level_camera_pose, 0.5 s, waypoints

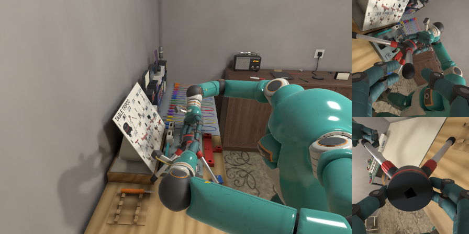R 63 492 740, -10 45 -89, -48 76 44, 56, tips 0 -39 145, 12 35 146, -12 34 146. L 37 416 546, 13 35 93, 50 -83 24, 34, tips 0 26 145, 12 -25 146, -12 -26 147. Base. Camera 747, 1 47 88, 100 -1 0
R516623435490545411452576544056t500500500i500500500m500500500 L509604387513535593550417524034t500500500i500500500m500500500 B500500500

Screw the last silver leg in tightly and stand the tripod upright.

R516624432490549413463579549041t500538487i500469490m500469490 L508603370510556582535421550005t500489497i500509499m500509498
